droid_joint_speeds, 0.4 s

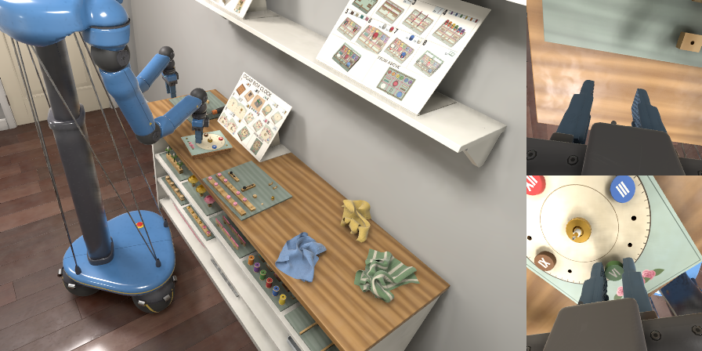R joints -41 13 89 0 -102 62, 409 71 857, 0 0 -100, -36 -93 0, 21. L joints 45 1 113 1 -110 -31, 337 473 904, 6 4 -100, 25 -97 -3, 44. Torso joints 730. Base. Camera 117 -1449 1862, 31 73 -61, 94 -32 10

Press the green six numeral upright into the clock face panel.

[0.00, 0.00, -0.04, 0.00, 0.03, 0.00, 1.00, 0.00, 0.00, 0.00, 0.00, 0.00, 0.00, 0.53, 0.000, 0.000, 0.000, 0.000]
